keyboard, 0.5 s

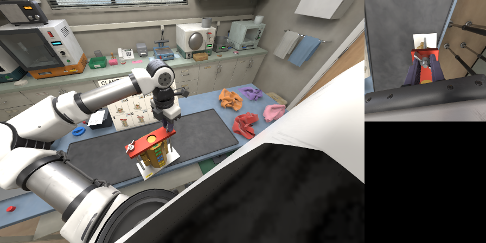R -58 391 317, 2 100 -4, 73 -4 -69, 21. Base. Camera 610, 0 75 66, 100 0 0

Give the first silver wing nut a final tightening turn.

> z14
